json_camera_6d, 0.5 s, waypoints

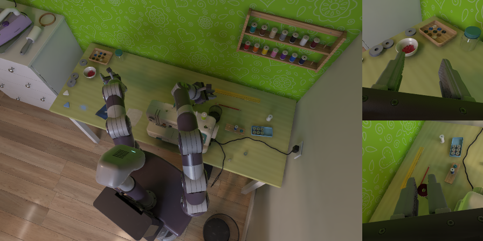R 156 -131 1237, 72 0 70, 26 93 -26, 20. L -463 -286 1536, -54 -50 68, 84 -33 43, 56. Base. Camera 1464, -1 -40 -92
{"right": {"position": [0.156, -0.131, 1.237], "rotation": [0.650, -0.367, -0.666, 0.258, 0.930, -0.261], "gripper": 0.020}, "left": {"position": [-0.463, -0.286, 1.536], "rotation": [-0.004, -0.803, -0.597, 0.840, -0.326, 0.433], "gripper": 0.056}, "base": [0.000, 0.000, 0.000]}

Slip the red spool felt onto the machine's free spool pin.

{"right": {"position": [0.045, -0.056, 1.216], "rotation": [0.699, -0.234, -0.676, -0.086, 0.910, -0.405], "gripper": 0.017}, "left": {"position": [-0.463, -0.286, 1.536], "rotation": [-0.004, -0.803, -0.596, 0.841, -0.326, 0.433], "gripper": 0.056}, "base": [0.000, 0.000, 0.000]}
